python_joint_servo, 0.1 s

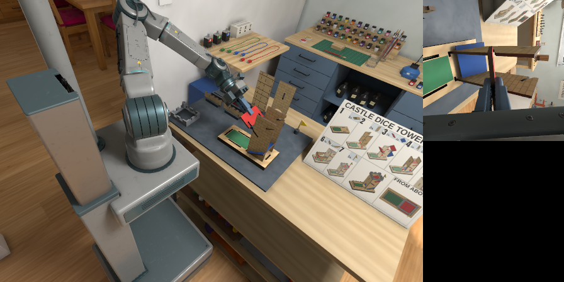R joints -70 63 -70 126 -4 31 10, 464 -80 183, 9 -86 -50, 6 -50 86, 5. Torso joints 559. Base. Camera -187 -489 754, 52 48 -71, 73 -67 9
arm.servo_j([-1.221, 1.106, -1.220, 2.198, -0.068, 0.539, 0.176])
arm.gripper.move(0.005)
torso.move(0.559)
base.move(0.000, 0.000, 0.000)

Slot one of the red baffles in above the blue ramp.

arm.servo_j([-1.224, 1.103, -1.224, 2.212, -0.069, 0.530, 0.177])
arm.gripper.move(0.000)
